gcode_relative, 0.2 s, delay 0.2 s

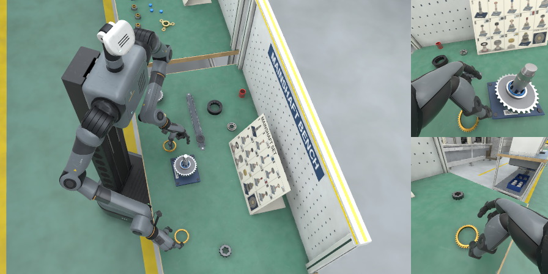R 440 -416 67, 30 46 -84, 79 -61 -6, 42, tips 17 7 118, 27 86 120, 6 44 75, -13 40 67. L 302 37 117, 22 -39 -89, -69 -71 14, 52, tips 16 0 123, 28 -93 125, 6 -43 75, -13 -40 66. Base. Camera 612 -867 1922, -9 48 -87, 95 30 6

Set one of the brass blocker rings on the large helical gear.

T1 G91 G1 X0.2 Y-0.4 Z-0.4 A0.0 B0.0 C0.0 S41.6
T2 G91 G1 X0.0 Y0.0 Z0.0 A0.0 B0.0 C0.0 S52.3
